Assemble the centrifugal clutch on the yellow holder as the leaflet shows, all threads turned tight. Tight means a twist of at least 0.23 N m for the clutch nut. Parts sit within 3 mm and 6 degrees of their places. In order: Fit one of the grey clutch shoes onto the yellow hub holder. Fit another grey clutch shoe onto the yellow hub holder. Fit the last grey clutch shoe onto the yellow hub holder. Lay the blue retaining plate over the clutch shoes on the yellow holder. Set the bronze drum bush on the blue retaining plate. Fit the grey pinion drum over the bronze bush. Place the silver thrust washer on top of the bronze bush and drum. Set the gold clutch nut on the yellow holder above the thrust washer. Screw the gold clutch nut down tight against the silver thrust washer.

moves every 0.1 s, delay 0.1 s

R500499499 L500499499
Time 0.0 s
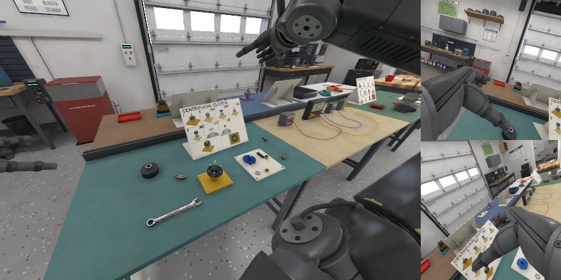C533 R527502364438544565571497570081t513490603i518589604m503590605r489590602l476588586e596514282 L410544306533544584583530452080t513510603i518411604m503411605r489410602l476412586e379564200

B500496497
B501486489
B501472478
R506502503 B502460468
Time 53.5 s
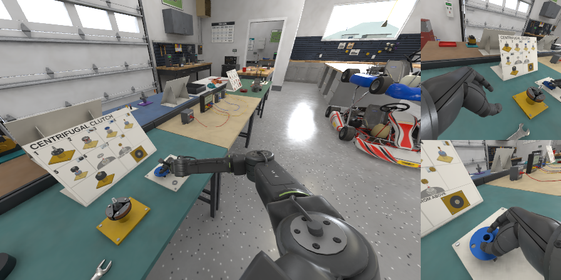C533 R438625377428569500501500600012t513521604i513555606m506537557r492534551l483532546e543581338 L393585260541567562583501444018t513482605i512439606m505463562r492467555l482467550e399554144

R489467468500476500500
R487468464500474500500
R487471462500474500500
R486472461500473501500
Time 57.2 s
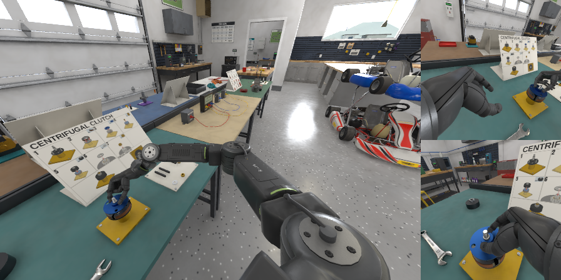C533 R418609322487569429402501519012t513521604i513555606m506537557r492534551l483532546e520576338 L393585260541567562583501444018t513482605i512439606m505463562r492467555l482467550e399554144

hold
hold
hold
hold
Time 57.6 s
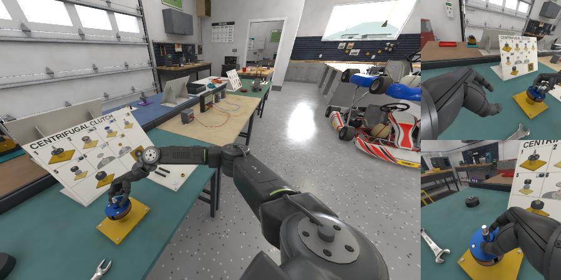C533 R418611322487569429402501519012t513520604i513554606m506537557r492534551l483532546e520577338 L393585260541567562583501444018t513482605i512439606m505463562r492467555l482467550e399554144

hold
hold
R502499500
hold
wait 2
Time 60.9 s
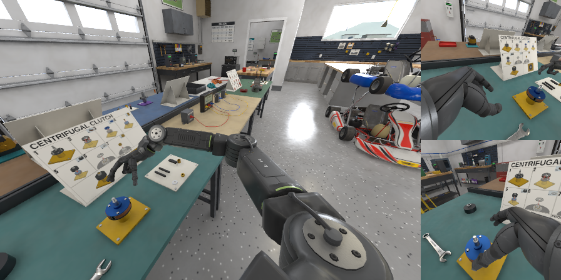C533 R423595333487569429402501519081t513490603i520589604m505588605r492534555l482533550e524569340 L393585260541567562583501444018t513482605i512439606m505463562r492467555l482467550e399554144

hold
hold
R502499501t500502501i500498501m500499500
R506498508500504500500t500511501i500491501m500493500
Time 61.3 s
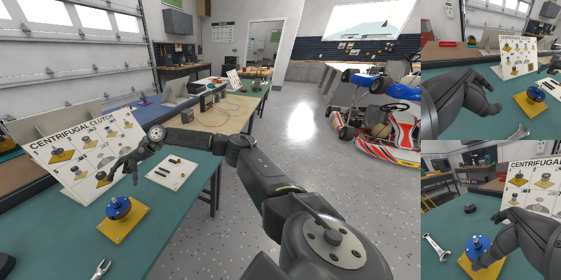C533 R423595333487569429402501519081t513489603i520589604m505589605r492534555l482533550e524569340 L393585260541567562583501444018t513482605i512439606m505463562r492467555l482467550e399554144

R510499517501509500500t500516501i500486501m500488500
R517503529501515500500t500514500i500488500m500488500
R523509539502519500500t500511500i500489500m500488500
R527515546502522500500t500506500i500496500m500495500e534499502
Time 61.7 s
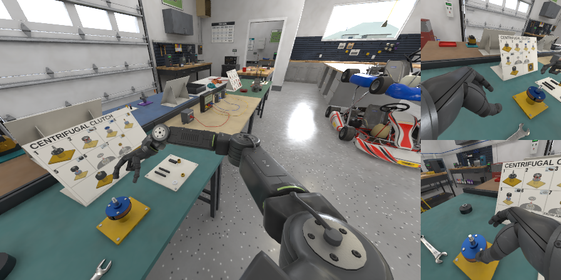C533 R426596338480570431404501529058t513505604i520575605m505577605r492534555l482533550e530568341 L393585260541567562583501444018t513482605i512439606m505463562r492467555l482467550e399554144

R529518550502523500500i500496500m500495500e533498501
R530520552502524500500t500503500i500499500m500499500
R531521553502525499500t500510500i500496500m500496500r500500499l500500499
R531522553502525499500t500501500i500499500m500499500r499500500l500501500
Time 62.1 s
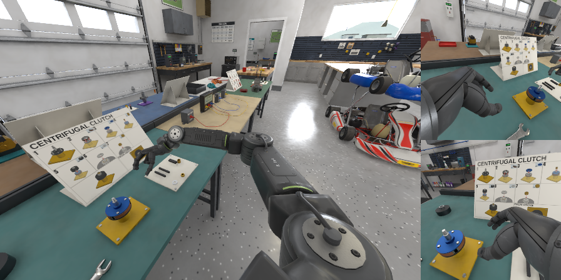C533 R434601354464571440415500552047t513511604i520570605m505571605r492534555l482533550e540568341 L393585260541567562583501444018t513482605i512439606m505463562r492467555l482467550e399554144

R530522553502525499500t500497500m500498500l500501500
R530522552501525499500r500500501l500500501
R529521552501525499500
R530521552501525499500
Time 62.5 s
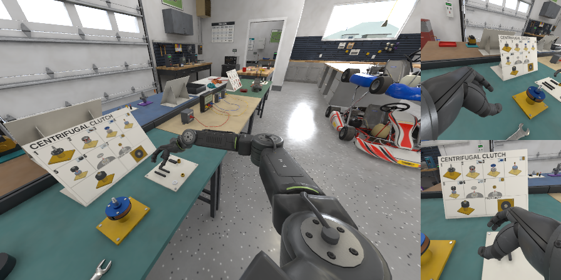C533 R443609372450572452432501573046t513511604i520569605m505569605r491534556l482533550e547569340 L393585260541567562583501444018t513482605i512439606m505463562r492467555l482467550e399554144

R529521552502524499500e507497499
R529521551502524498500
R526519548502523498500
R522516541501520498500
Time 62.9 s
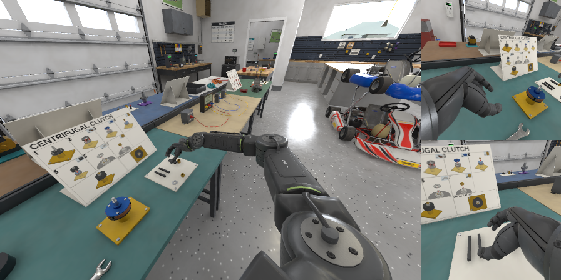C533 R452616390440574469455501590046t513510604i520569605m505569605r492534556l482533551e549568340 L393585260541567562583501444018t513482605i512439606m505463562r492467555l482467550e399554144

R517512532501515499500
R511508520501510500500
hold
hold
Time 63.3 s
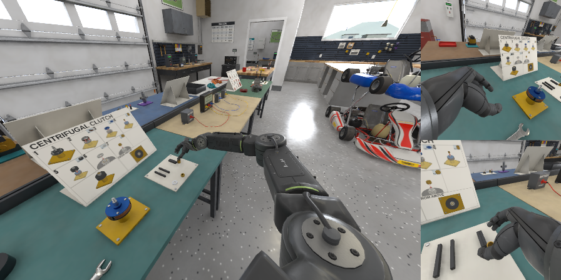C533 R456620399436574478468500595046t513510604i520569605m505569605r492534556l482533551e548569340 L393585260541567562583501444018t513482605i512439606m505463562r492467555l482467550e399554144

hold
hold
hold
hold
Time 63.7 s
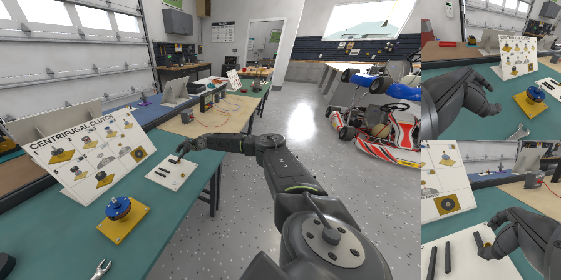C533 R457620399436574479469500595046t513510604i520569605m505569605r492534556l482533551e548569340 L393585260541567562583501444018t513482605i512439606m505463562r492467555l482467550e399554144

hold
R500499498
hold
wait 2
R500508499t500503500i500497500m500497500
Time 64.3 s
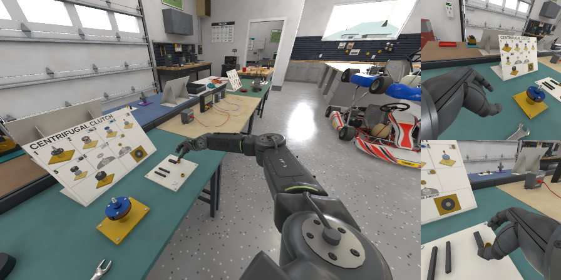C533 R456620399436574479469500595046t513510604i520569605m505569605r492534556l482533551e548568340 L393585260541567562583501444018t513482605i512439606m505463562r492467555l482467550e399554144

R500516499t500505500i500495500m500495500
R500523499t500505500i500495500m500495500
R501523500t500505500i500495500m500495500
R501519500t500504500i500495500m500495500
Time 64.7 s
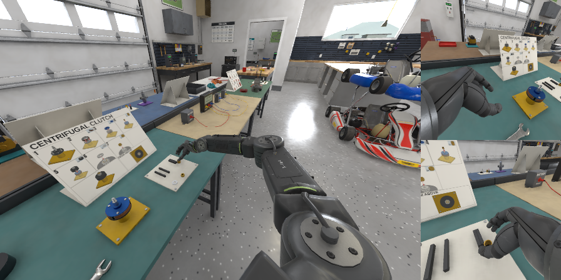C533 R456625399436574479469500595037t513514605i520564606m505564605r492534556l482533551e547572340 L393585260541567562583501444018t513482605i512439606m505463562r492467555l482467550e399554144

R501514499t500504500i500495500m500495500
R501509499t500504500i500494500m500495500
Rt500504500i500494500m500495500
Rt500504500i500494500m500495500
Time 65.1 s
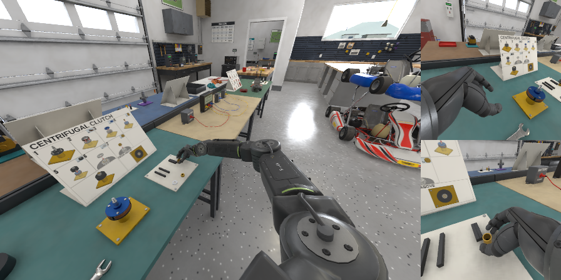C533 R456629399436574479469500595026t513519605i520557606m505558605r492534556l482533551e546574339 L393585260541567562583501444018t513482605i512439606m505463562r492467555l482467550e399554144

R500500499t500505500i500494500m500495500
Rt500505500i500494500m500495500
Rt500505500i500494500m500495500
Rt500499500i500499500m500495500
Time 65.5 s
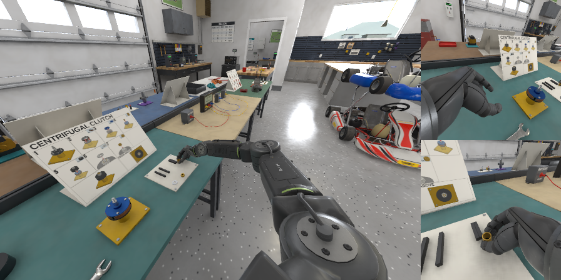C533 R456630399436574479469500595015t513523605i520551606m505552605r492534556l482533551e545574339 L393585260541567562583501444018t513482605i512439606m505463562r492467555l482467550e399554144

R501499499500500499500t500504499i500497499m500499499l500500499
Rt501511497i499494498m500497498r500500498l500500498
Rt501517495i499492497m500496497l501500498
Rt501517495i498491497m499494497r500500497l501500498
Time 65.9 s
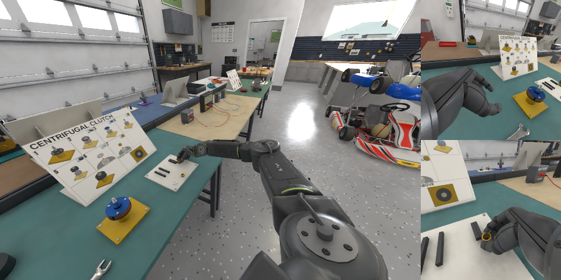C533 R456630399437575479469500595013t513524605i520550606m505550605r492534555l482533549e545574340 L393585260541567562583501444018t513482605i512439606m505463562r492467555l482467550e399554144

Rm499493497l501500498
Rt502516495r500500498
Rl501499498
hold
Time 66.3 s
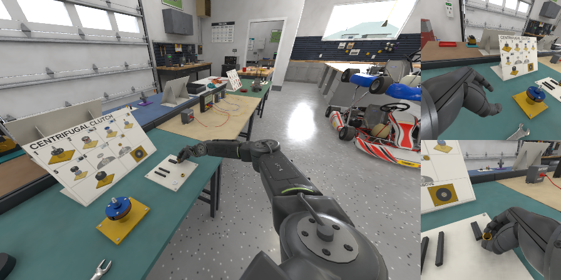C533 R456630399437575479469500595012t512525604i520550606m505550605r492534552l483533547e545574340 L393585260541567562583501444018t513482605i512439606m505463562r492467555l482467550e399554144

Rm500494498
hold
hold
hold
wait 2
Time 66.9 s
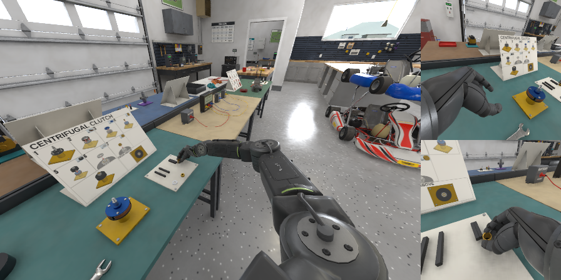C533 R456630399437575479469500595012t513525604i520550606m505550605r492534552l483532546e545574340 L393585260541567562583501444018t513482605i512439606m505463562r492467555l482467550e399554144

hold
R499489497
R497478492500499500500
R490470478501497499500
R483468463501496498500e508471503
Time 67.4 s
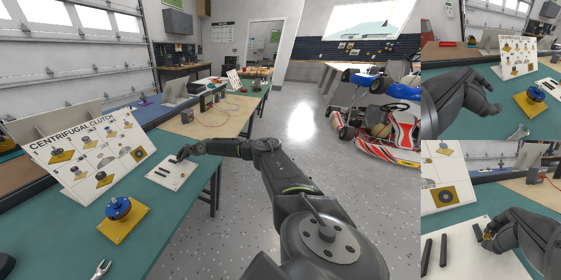C533 R455625397437575479468500595012t512525604i520550606m505550605r492534552l483532546e547571340 L393585260541567562583501444018t513482605i512439606m505463562r492467555l482467550e399554144

R477470450501495497500
R474472443501495496500
R472474440501494496500
R471475439502494497500
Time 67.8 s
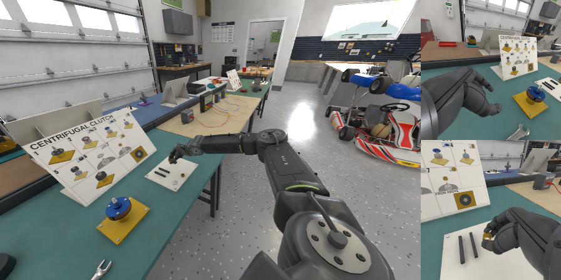C533 R448617381442578477463500593012t512525604i520550606m505550605r492534552l483532546e549564341 L393585260541567562583501444018t513482605i512439606m505463562r492467555l482467550e399554144

R471475439502494497500
R471475439502494497500e486491503
R471474439501494497500
R471475438501494497500
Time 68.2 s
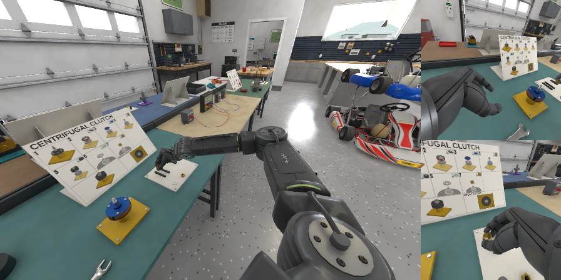C533 R438609362446580475457500590012t512525604i520550606m505550605r492534552l483532546e546561341 L393585260541567562583501444018t513482605i512439606m505463562r492467555l482467550e399554144

R472475439501494497500
R472475439502494497500
R472475439502494497500
R472475439502494497500e463486500
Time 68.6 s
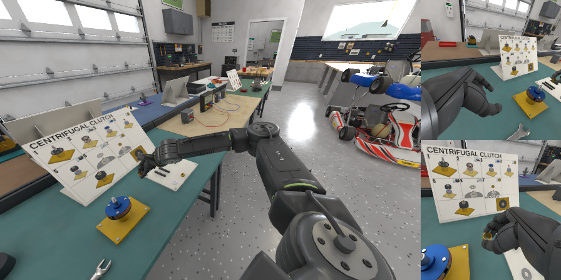C533 R429601344450582473452500588012t512525604i520550606m505550605r492534552l483532546e538559342 L393584260541567562583501444018t513482605i512439606m505463562r492467555l482467550e399554145

R472476440501494497500
R474480444501495497500
R480491456501495497500
R486503469501496498500
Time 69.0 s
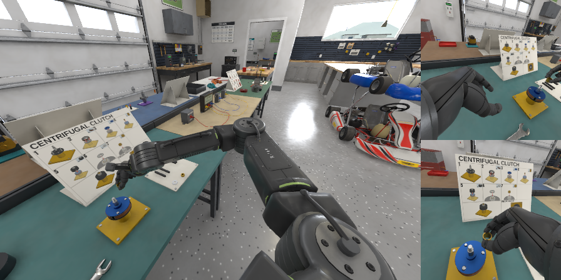C533 R421595326455585472447500585012t512525604i520550606m505550605r492534552l483532546e526555342 L393585260541567562583500444018t513482605i512439606m505463562r492467555l482467550e399554145

R493507482
hold
hold
hold
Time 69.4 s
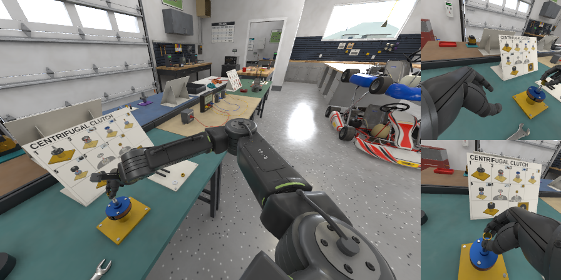C533 R419597322456585471445500584012t512525604i520550606m505550605r492534552l483532546e522556341 L393585260541567562583500444018t513482605i512439606m505463562r492467555l482467550e399554145

hold
hold
hold
R502499501
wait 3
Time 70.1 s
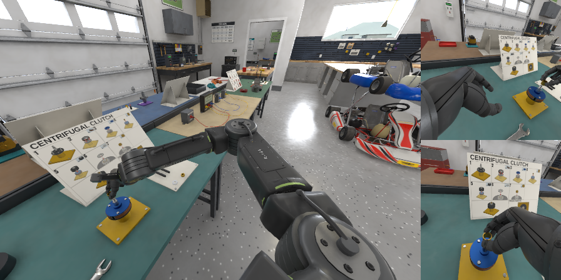C533 R419597322456585471445500584012t512525604i520550606m505550605r492534552l483532546e522556341 L393585260541567562583501444018t513482605i512439606m505463562r492467555l482467550e399554145

hold
R501503501499500503500
R501507501498500506500
R501511501498500506500
R502512500498500505500
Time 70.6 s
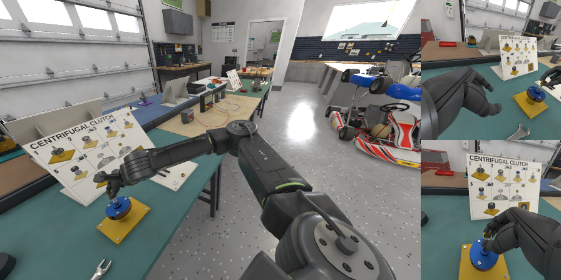C533 R419599322453583470445499584012t512525604i520550606m505550605r492534552l483532546e524558341 L393585260541567562583501444018t513482605i512439606m505463562r492467555l482467550e399554145

R502513500
R501513499e501507500
R501513500e500504500
R501513500
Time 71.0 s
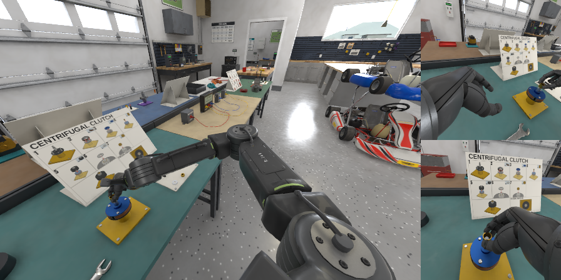C533 R419603322451581469445499584012t512525604i520550606m505550605r492534552l483532546e525561341 L393585260541567562583501444018t513482605i512439606m505463562r492467555l482467550e399554145

R501513500
R501513500
R501509500
hold
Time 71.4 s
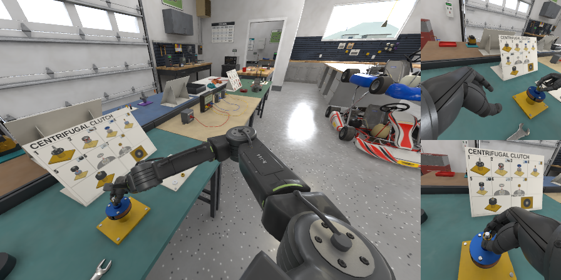C533 R419607322451581469445499584012t512525604i520550606m505550605r492534552l483532546e524563341 L393585260541567562583501444018t513482605i512439606m505463562r492467555l482467550e399554145

hold
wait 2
Lt500501500i500499500m500500501
Lt500507501i501492501m499500508
Lt500517501i501482501m499493527
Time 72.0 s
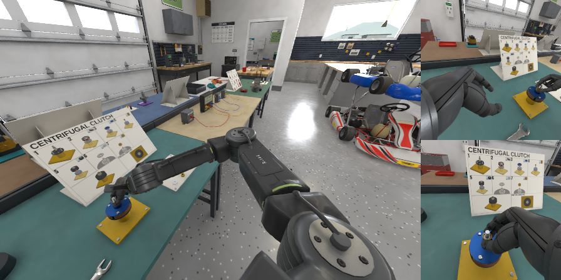C533 R419608322451581469445499584012t512525604i520550606m505550605r492534552l483532546e524563341 L393585260541567562583501444019t513482605i512438606m505463563r492467555l482467550e399554145

Lt500523499i504477499m499469539
Lt500521497i504483497m500451532
Lt500513498i503490498m501456515
Li504495499m501475502
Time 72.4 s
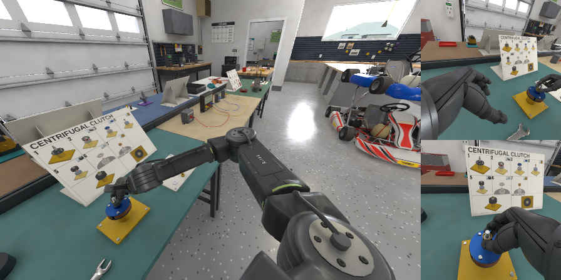C533 R419608322451581469445499584012t512525604i520550606m505550605r492534552l483532546e524563341 L393585260541567562583501444073t512507604i516415605m504426605r492467555l482467550e399554145

hold
hold
hold
R501500500t501508498i499495499m500497499l499500500 L492500504498501501500t500491501i500505501m500506500
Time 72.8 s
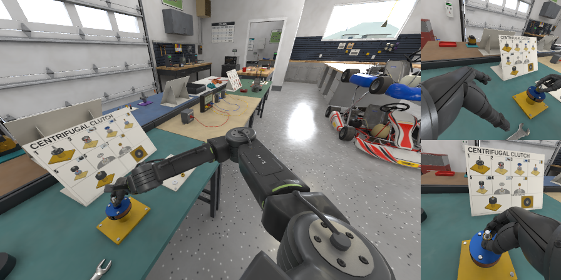C533 R419608322451581469445499584012t512525604i520550606m505550605r492534552l483532546e524563341 L393585260541567562583501444080t512510603i520412605m505411605r492467555l482467550e399554145

R501501500t500501500i500499500m500499500l500500499 L482503509496502503500i500510501m500511500
Rt500499500i500501500m500501500l501500500 L467509515493503505500i500511500m500512500
R501500500t500499500i500502500m500502500l501500500 L457517520492504506500t500495500m500505500
R501489500t500498500i500502500m500502500 L449523523491504507500t500495500i500500499m500503500
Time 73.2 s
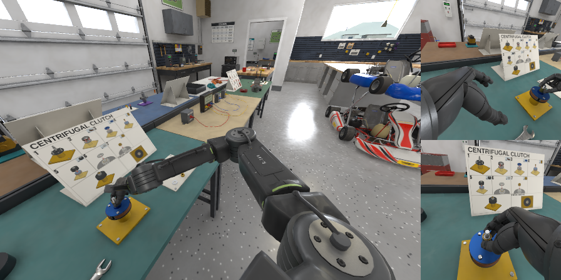C533 R419608322451581469445499584015t512523605i520551606m505551606r492534552l483532546e524564341 L386586263540571558582500442065t513501604i520424606m505422605r492467555l482467550e394557150

R503478500t500498500i500503500m500503500 L445528525490504507500i500499500m500502500
R511468502t500492499i500510499m500509499r500500501l500500501 L443530526490504508500t500491500i500503500m500506499r500500499l501500499
R522465504499501501500t500492500i500511499m500510500r500500502l500500502 L443531526490504508500t500499500i500501500m500501500r500499500l501500500
R539470509498502503500t500496500i500508499m500507500e542484504 L444531526490504508500
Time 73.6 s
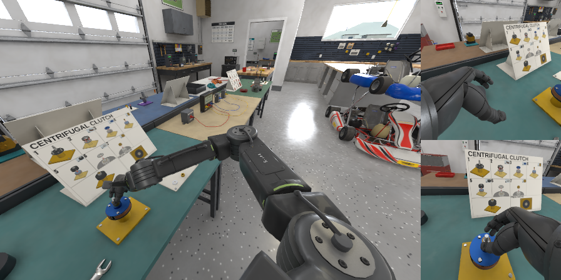C533 R420602322451581469445499584027t512518604i520558606m505558605r492534552l483532546e527560342 L369595271538579548579500438055t513494604i520425605m505427605r492466555l482467549e387564163

R553476512497503504500r500500502 L447530525490503508500r500500501l500500501
R563482515496503505500r500500502l500500501 L452530522491503509500t500502500e487514546
R568485515496503506500 L458530520492503508500
R569486515496503506500i500499500 L467529515493502507500
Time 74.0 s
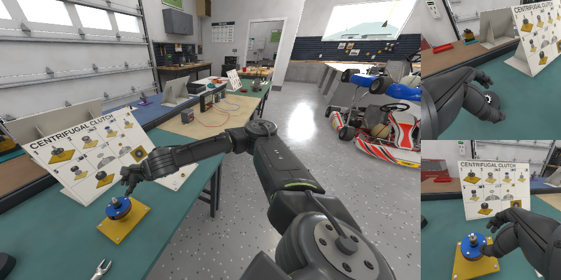C533 R435594326446578469448499586034t512516605i520563605m505562605r492534555l482532548e547557341 L352605278534586538576499435059t512497604i520425605m505425605r492466556l482467550e383569177

R570487515496504506500l500501501 L476525510495501506500
R569487515496504505500 L487518506
R569487515496504505500 L494510502
R567487515496503505500l500500501
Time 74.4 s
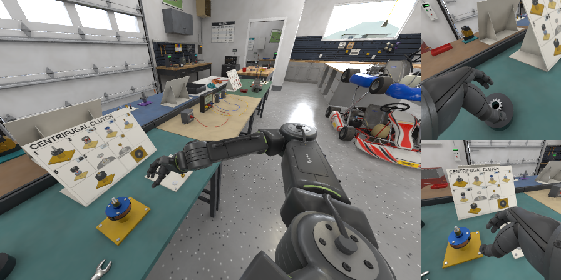C533 R459589332439573468453499588034t512516605i520562605m505562605r492534555l482533549e572557333 L344613281530590533575500433059t512497604i520425605m505425605r492466556l482467550e382572183

R564487514496503505500l500500501
R554489512497502505500
R543491509497502504500
R527494506
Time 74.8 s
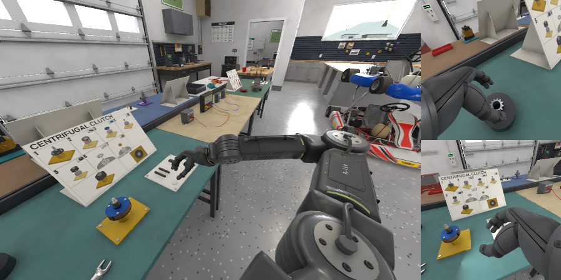C533 R476586336434568468455500589034t512516605i520562605m505562605r492534555l482533550e590557319 L344614281529590533575500434059t512497604i520425605m505425605r492466556l482467550e381572184

hold
hold
hold
hold
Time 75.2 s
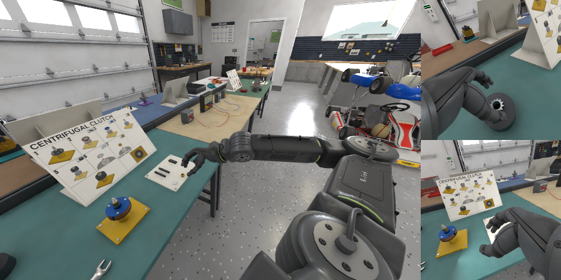C533 R480585337434567467456500590034t512516605i520562605m505562605r492534555l482533550e593557316 L344614281529590533575500434059t512497604i520425605m505425605r492466556l482467550e382572184

hold
hold
hold
R500500498
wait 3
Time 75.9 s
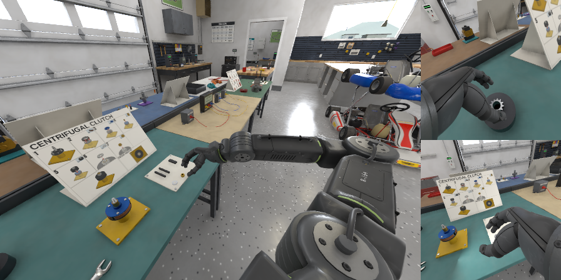C533 R480585336434567467456500590034t512516605i520562605m505562605r492534555l482533550e593557316 L344614281529590533575500434059t512497604i520425605m505425605r492466556l482467550e382572184

hold
L500508499t500495500i500505500m500505500
L500516499
L501523499500501500500t500495500i500505500m500505500
L501523499t500495500i500505500m500505500
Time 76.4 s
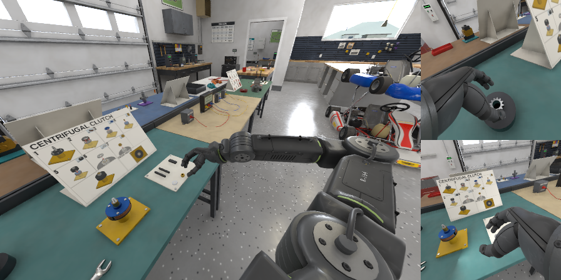C533 R480585336434567467456500590034t512516605i520562605m505562605r492534555l482533550e593557316 L343617281529590533575500434051t513493604i520429605m505429605r492466556l482467550e382573184

L501520499t500496500i500505500m500505500
L500514499t500496500i500505500m500505500
L500509498t500496500i500505500m500505500
L501504499t500496500i500505500m500505500
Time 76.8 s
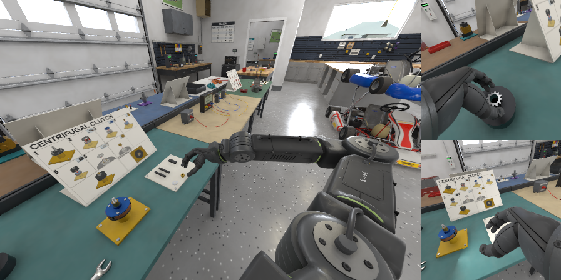C533 R480585336434567467456500590034t512516605i520562605m505562605r492534555l482533550e593557316 L344623281529590533574500433040t513488604i520435605m505435605r492466556l482467550e382575185

L501502499t500496500i500505500m500505500
Lt500496500i500505500m500505500
Lt500496500i500505500m500505500
Lt500496500i500505500m500505500
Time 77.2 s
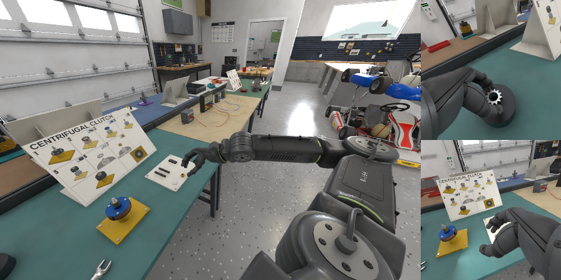C533 R480585336434567467456500590034t512516605i520562605m505562605r492534555l482533550e593557316 L344624281529590533574500433030t513483605i520441606m505441605r492466556l482467550e382576185

Lt500498500i500501500m501500500
Lt501489498i500506499m500505498r500500499l500500499
Lt502477493i499511496m500510495r500500497l500500498
Lt503469488i498516494m499515493
Lt502471489m499515494r500500497l501500498
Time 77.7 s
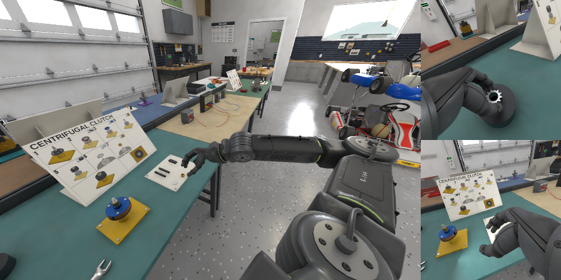C533 R480585336434567467456500590034t512516605i520562605m505562605r492534555l482533550e593557316 L344624281529590533574500433024t514480604i520444605m505443604r492466553l482467548e382576185

Lt502470489i498516495m499515495l501500498
Lr500500498l501501498
hold
hold
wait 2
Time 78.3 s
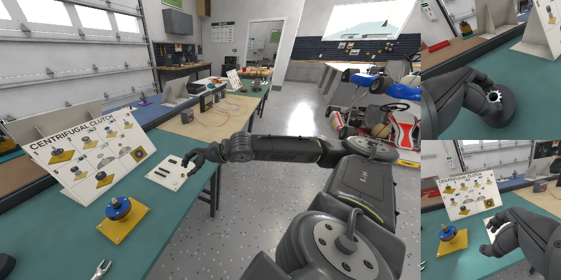C533 R480585336434567467456500590034t512516605i520562605m505562605r492534555l482533550e593557316 L344624281529590533574500433024t513480604i521444605m505443605r492467551l483468546e382576185

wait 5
L502487500500501500500
L504475501500502500500
R501499499 L512461506500505500500
L523454512500507500500
L537456519500509500500e496486506
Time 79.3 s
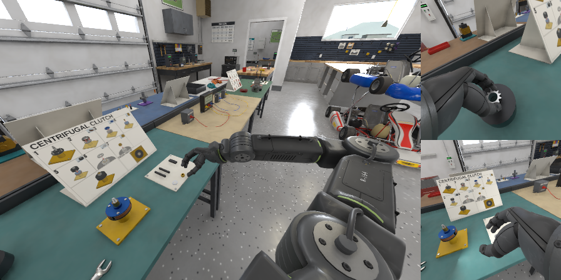C533 R480585336434567467456500590034t512516605i520562605m505562605r492534555l482533550e594557316 L346617282530590532572500431024t511480604i521444605m505442605r492467551l483468546e382573184

L548462526500510500500e496488511
L556470530500511500500
L559474532500511500500
L561476532500511500500
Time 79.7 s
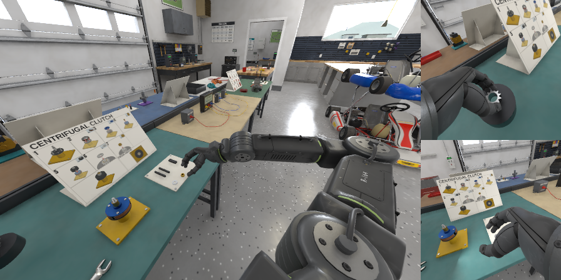C533 R480585336434567467456500590034t512516605i520562605m505562605r492534555l482533550e594557316 L360605290533590528565500424024t511480604i521445605m505442605r492467551l483468546e381570188

L561477532500512500500
L562477532500512500500
L561477532500512500500e499494533
L561477532501511499500
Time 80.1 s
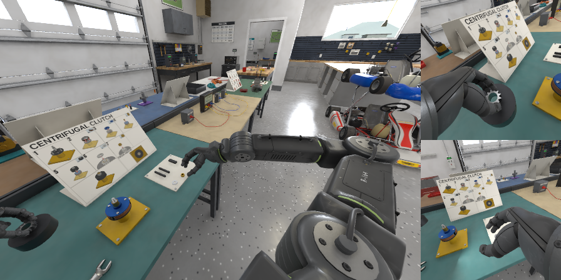C533 R480585336434567467456500590034t512516605i520562605m505562605r492534555l482533550e593557315 L379599300536590523555500416024t511480604i521445605m505442605r492467551l483468546e380569196

L561477532501511499500
L561477532501511500500
L561478532500511500500
L559479531500511500500
